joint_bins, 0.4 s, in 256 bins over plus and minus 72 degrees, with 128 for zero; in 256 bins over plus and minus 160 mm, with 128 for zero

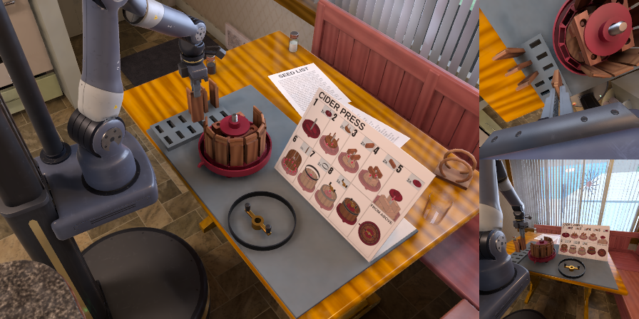R joints -23 24 104 0 52 27, 398 147 958, 0 0 -100, -6 -100 0, 7. Torso joints 513. Base. Camera -15 -916 1862, 32 60 -73, 88 -48 0

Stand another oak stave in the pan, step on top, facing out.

140 128 130 128 126 64 0 128 128 128 128
